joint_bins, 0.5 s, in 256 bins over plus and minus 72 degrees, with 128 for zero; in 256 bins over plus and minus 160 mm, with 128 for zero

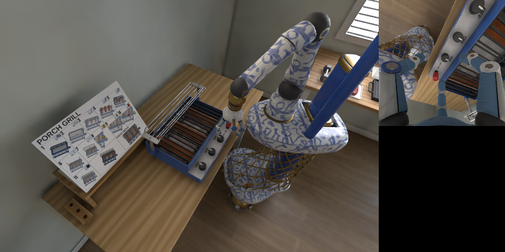R joints -48 9 -18 122 3 50 61, 364 182 256, 0 -1 -100, 84 -54 0, 78, tips 0 -47 146, 41 23 147, -41 23 147. Torso joints 581. Base. Camera 558 800 1020, -1 -63 -77, -100 -2 3

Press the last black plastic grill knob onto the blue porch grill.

done
